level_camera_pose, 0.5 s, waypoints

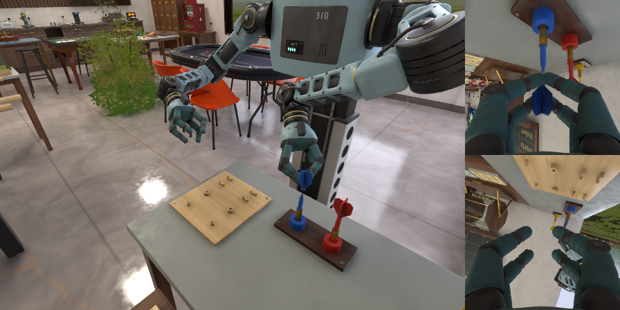R -119 321 631, 45 36 -81, 77 30 56, 25, tips 19 -21 131, 19 21 131, -19 21 131, -19 -21 131. L 152 344 443, -1 60 -80, 100 0 -2, 0, tips 19 8 127, 19 -4 124, -19 -10 130, -19 9 130. Base. Camera 487, -1 53 85, 100 2 0
R470580408545536419577530556025t500500500i500500500m500500500r500500500 L538586361499560420600500498000t500500500i500500500m500500500r500500500 B500500500

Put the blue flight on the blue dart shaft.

Rt500499500 L538587360499560420600500498000t500479486i500528477m500537472r500463472
